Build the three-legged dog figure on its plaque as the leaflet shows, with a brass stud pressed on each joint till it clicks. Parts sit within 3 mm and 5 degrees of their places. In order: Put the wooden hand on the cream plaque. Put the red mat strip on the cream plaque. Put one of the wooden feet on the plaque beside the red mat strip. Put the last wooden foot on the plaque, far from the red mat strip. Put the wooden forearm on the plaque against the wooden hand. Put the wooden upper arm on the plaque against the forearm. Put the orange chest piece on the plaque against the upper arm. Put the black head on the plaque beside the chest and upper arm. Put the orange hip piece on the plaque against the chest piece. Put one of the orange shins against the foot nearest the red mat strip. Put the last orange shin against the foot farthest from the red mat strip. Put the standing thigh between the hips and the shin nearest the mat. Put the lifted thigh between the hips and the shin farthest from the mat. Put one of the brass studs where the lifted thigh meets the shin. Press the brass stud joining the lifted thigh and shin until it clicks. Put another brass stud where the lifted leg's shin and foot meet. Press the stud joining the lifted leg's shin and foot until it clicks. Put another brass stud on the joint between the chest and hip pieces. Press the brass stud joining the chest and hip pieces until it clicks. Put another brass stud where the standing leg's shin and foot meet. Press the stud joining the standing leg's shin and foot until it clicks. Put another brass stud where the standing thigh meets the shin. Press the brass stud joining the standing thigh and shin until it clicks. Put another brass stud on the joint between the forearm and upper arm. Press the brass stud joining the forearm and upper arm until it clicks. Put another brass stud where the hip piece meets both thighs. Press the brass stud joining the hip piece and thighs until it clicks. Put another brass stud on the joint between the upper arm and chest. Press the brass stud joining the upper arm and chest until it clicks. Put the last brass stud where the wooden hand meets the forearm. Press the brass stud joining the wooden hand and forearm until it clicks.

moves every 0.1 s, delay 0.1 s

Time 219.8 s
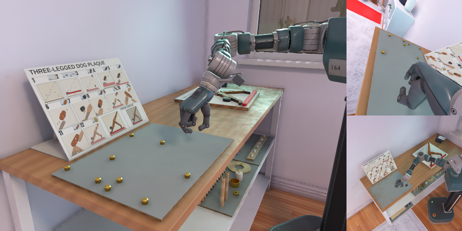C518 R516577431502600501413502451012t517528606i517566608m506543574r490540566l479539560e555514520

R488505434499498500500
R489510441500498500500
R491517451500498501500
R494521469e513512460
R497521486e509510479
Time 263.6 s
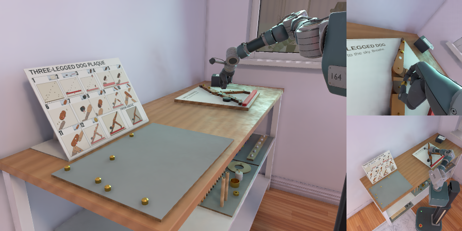C518 R572581613500600500497500600004t518533606i519559608m507545564r490542557l478541552e631493540

Re496510502
hold
Rt499501499i501494497
R499503496
R500506495
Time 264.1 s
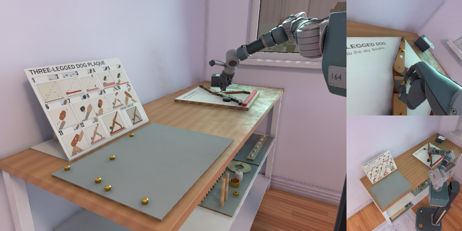C518 R572582613500600501497499600004t518533606i519559608m507545564r490542557l478541552e632494540

R501507495
R501506496
R500506496
R499508497
R499507497
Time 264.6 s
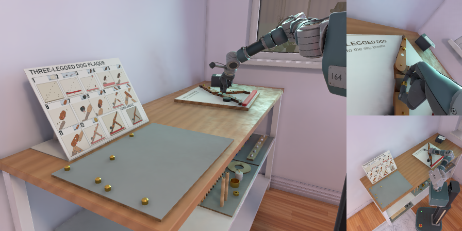C518 R572585612500600500497500600004t518533606i519558608m507545564r490542557l478541552e631495540

hold
hold
hold
Rt500501500i500497499
Rt500500501i500499500
Rt500499500i500501500
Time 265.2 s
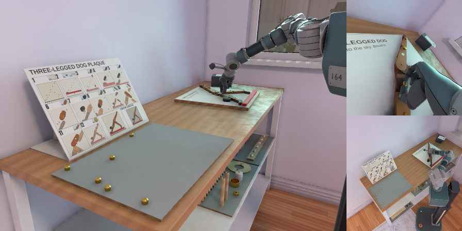C518 R572586612500600501497499600004t517533607i518558608m507545564r490542557l478541552e631495541

Rt500498501i500502500
Rt500497499i500503499
R500502497t500496501i500503500
Rt500496499i500505500m500499504r500499502l500499502
Rt500499500i499504500m500500506r500499504l501498503
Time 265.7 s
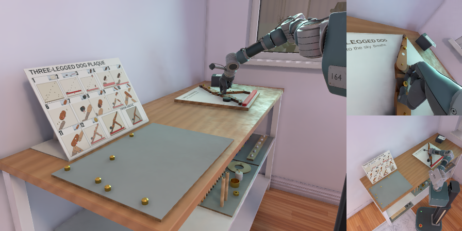C518 R572586612500600501497499600011t517528607i519563608m507544565r490542558l478541553e630495541

Rm500499507l501498503
Rm500500505l501498503
R499499496m500500504r500500502
R500497496r500500502l500500502
R500494496499500500500r500500502
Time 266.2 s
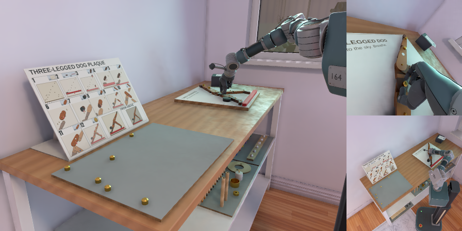C518 R572585612500600501497499600012t518528607i518566608m507544574r490541563l479538557e631495540

R500491496r500500502l500500502
R500490491496500499500r500500502
R501491481491500499500r500500502l500500501
R500493475487500499500
R500498476487500499500
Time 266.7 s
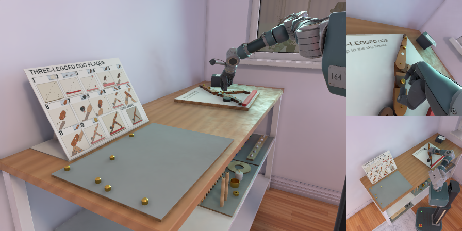C518 R573581606500600490497510599012t518528607i518566608m507544574r490541565l478538559e633492539

R500502482490499499500
R499504490
R499505496
R499507497
R500508497
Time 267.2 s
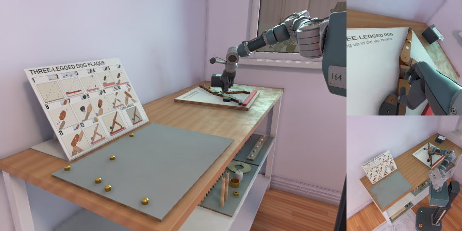C518 R573582602501598482497518598012t518528607i518565607m507544574r490541566l478538559e633492539

R500509497
R500511497
R499512496i500502502
R499512496
Ri499504503
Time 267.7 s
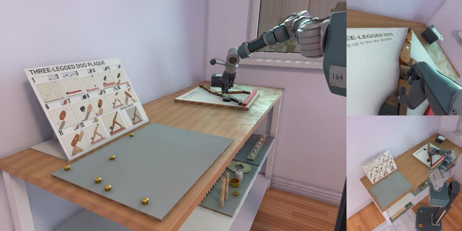C518 R573583603500599484497516599011t518528607i518563606m507544574r490541566l478538559e633493540

Ri499504504
Ri499505504
Ri499506505
hold
Ri499507505
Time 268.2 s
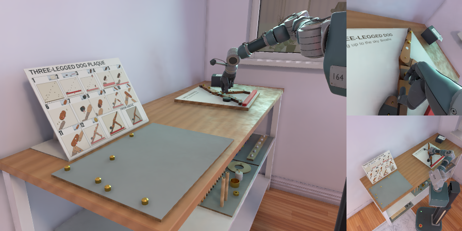C518 R573583603500599485497515599010t518528607i518563607m507544574r490541566l478538559e632493540

R499506493i499508504
R498495491
R494488480497498499500i499507504
R487485463499496500500i499503502
R481487445500494501500i500497498e511496496
R477493437500492501500i501495497e509499497
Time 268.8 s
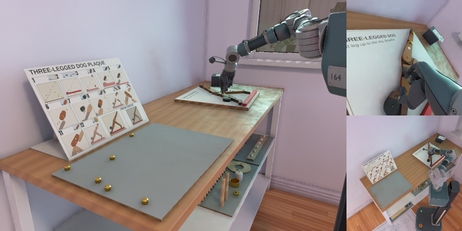C518 R569579593501599483493517598014t517528607i516570611m507544574r490541566l478538559e637489538

R474498435500492501500i501496497
R474501435501492501500
R474501434501492501500
R475501433501491501500e493506504
R474501433501491501500e488508505
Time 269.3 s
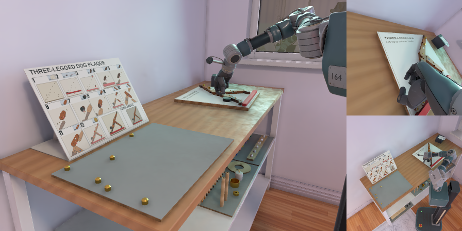C518 R557577561501599486479514597012t517528607i517566608m507544574r490541566l478538559e635489538

R474502434500492501500e482509506
R474502434500492501500e478510507
R474501434501492501500e474511508
R474501434501491501500e466513506
R474502434501491501500e462513505
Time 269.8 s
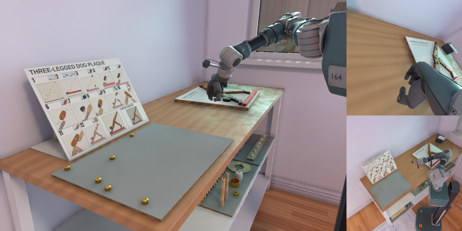C518 R545577529501599488465511593012t517528607i517566608m507544574r490541566l478538559e617495543

R474502434501492501500e456516502
R474502434501492500500e452518499
R474501434501492500500
R474501434501491501500
R475502434501491501500
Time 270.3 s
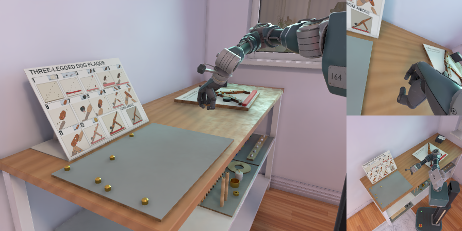C518 R532577496501600490451509587012t517528607i517566608m507544574r490541566l478538559e585507540

R475502434501492501500
R475502434501492500500
R474501434501492500500e452513467
R474501434501492501500
R475501434501492501500
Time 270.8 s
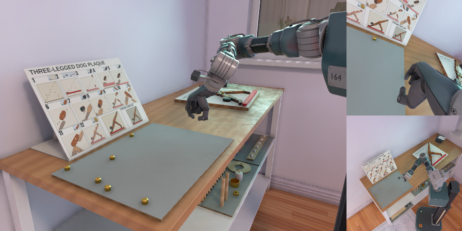C518 R519577464501600493439506579012t517528607i517566608m507544574r490541566l478538559e552518519

R476501435501491501500
R475501435501491500500e470504458
R475501435501492501500
R475501435501492501500e476495455
R475502435501491501500e479489454
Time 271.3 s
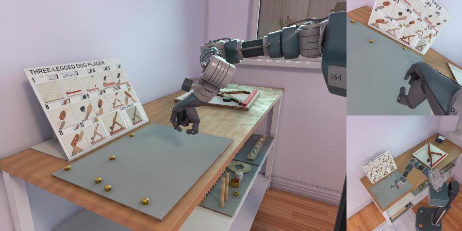C518 R507577431501600495428504569012t517528607i517566608m507544574r490541566l478538559e533521490

R474501435501491501500
R475501435501492500500
R475501436501492500500
R475502436501492501500e495495453
R475505435501491501500
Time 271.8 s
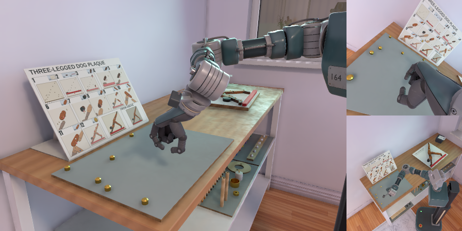C518 R495577399501600498419502558012t517528607i517566608m507544574r490541566l478538559e526519459

R477510439501492501500
R479518448501493500500
R484522462500494500500
R490525479500496501500
R495521491500498501500
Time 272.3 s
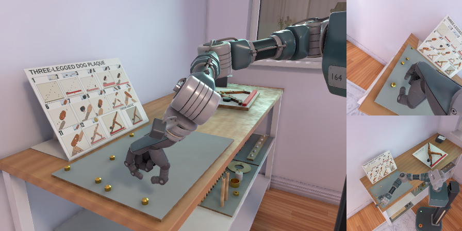C518 R485583374501600500412501548012t517528607i517566608m507544574r490541566l478538559e530522436

hold
hold
hold
R499510499
R498517499
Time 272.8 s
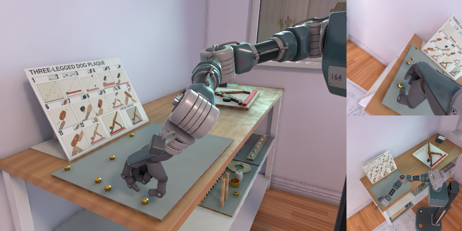C518 R485587373500600500412500547012t517528607i517566608m507544574r490541566l478538559e531524436

R498520499
R498517498
R499511498
hold
hold
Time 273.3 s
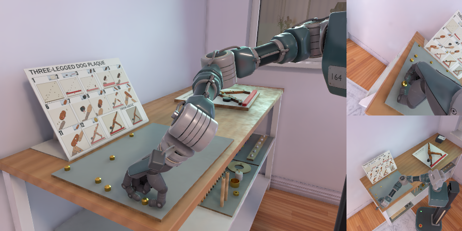C518 R484593373500600500412500547012t517528607i518566608m507544574r490541566l478538559e532528435

Rt500503500i500495500
hold
Rt500503500
Rt500503499i501495500
hold
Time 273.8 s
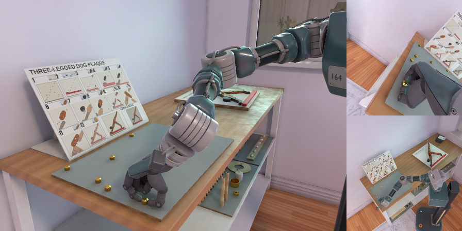C518 R485593373500600500412500547006t518532607i518561608m507544574r490541566l478538559e532528435

Rt500503500i501495500
Rt500500499i500499499l501501500
Rt500502498i500498498m500500497r500500497l501501498
Rt501502498
Rt501504499i501496499m500500497r500500497l501500497
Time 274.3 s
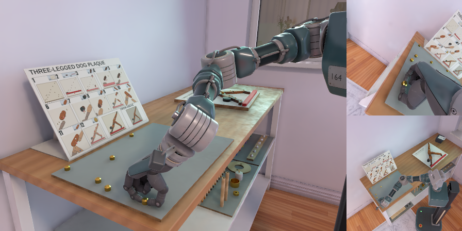C518 R485594373500600500412500547004t518533605i518559607m507544572r490541564l479539558e532528435

R498500498m500500497r500500497
R498497498m500500497l500500498
R498491499m500500497r500500497l500500498
R499483500i500496498m500500497l500501498
R501475506500502500500
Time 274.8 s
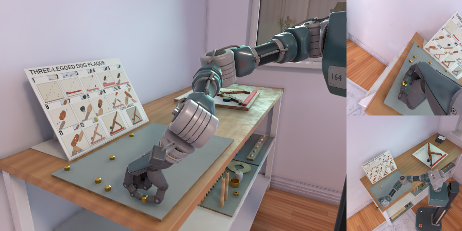C518 R485589373500600500412500547004t518533606i519559608m507544567r490540560l479540554e531526436

R503469516500503500500m500500497r500501498l500501498
R506472531500505500500
R509480545500506500500e490488559
R511490555501506499500e494492567
R513497561501506499500e499495572
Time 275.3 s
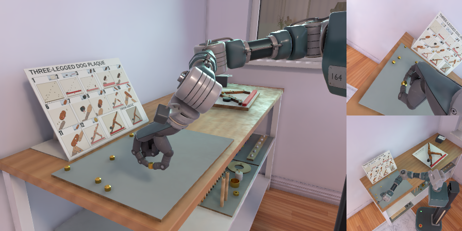C518 R489577391499600500416500554004t518533606i518559608m507544564r490541558l478541552e527520455

R515500565500507499500e505498575
R516502568500508499500e511498577
R516502570501508499500e517497577
R516503573501508499500e524495578
R517503575501508500500e532494580
